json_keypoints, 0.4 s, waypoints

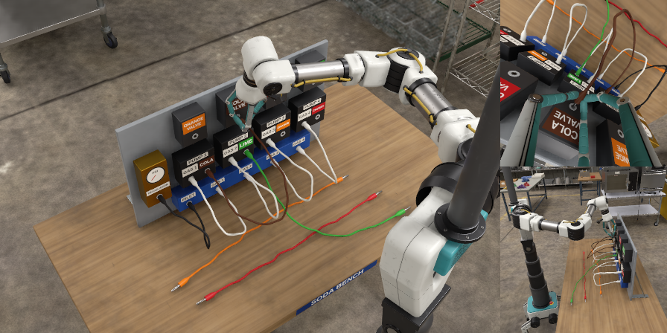R 670 -163 332, 27 -5 -96, 17 99 0, 7, tips 0 -17 199, 4 4 197, -6 4 197. Base. Camera -214 737 1492, 47 -50 -73, -73 -68 -1
{"arm": {"points": [637.6, -157.4, 447.1, 667.9, -176.6, 331.8, 672.5, -150.0, 331.7], "thumb": [0.0, -16.8, 198.9], "index": [3.6, 4.4, 196.7], "middle": [-6.0, 3.8, 197.4]}, "base": [0.0, 0.0, 0.000]}

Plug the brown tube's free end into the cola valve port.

{"arm": {"points": [644.3, -159.2, 444.8, 670.6, -202.6, 329.5, 683.6, -127.5, 329.4], "thumb": [0.0, 31.6, 173.7], "index": [-21.3, -29.0, 176.1], "middle": [22.2, -27.2, 175.9]}}
